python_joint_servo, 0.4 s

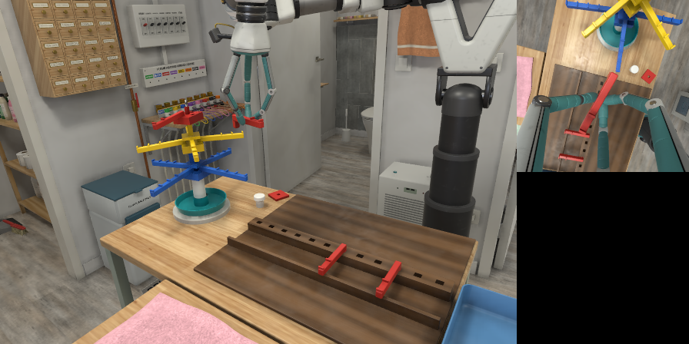R joints 79 54 -70 87 -105 107 44, 548 -338 1153, -2 -16 -99, -97 26 -2, 5, tips 0 -15 198, 5 4 197, -4 3 197. Torso joints 534. Base. Camera 1140 169 1339, -71 -59 -38, -61 79 -7
arm.servo_j([1.382, 0.948, -1.217, 1.522, -1.828, 1.860, 0.776])
arm.gripper.move(0.005)
arm.move_thumb(0.000, -0.015, 0.198)
arm.move_index(0.005, 0.004, 0.197)
arm.move_middle(-0.004, 0.003, 0.197)
torso.move(0.534)
base.move(0.000, 0.000, 0.000)

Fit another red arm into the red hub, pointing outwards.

arm.servo_j([1.477, 1.170, -1.185, 1.634, -1.757, 1.855, 0.023])
arm.gripper.move(0.025)
arm.move_thumb(0.000, 0.013, 0.187)
arm.move_index(-0.008, -0.018, 0.187)
arm.move_middle(0.010, -0.021, 0.187)
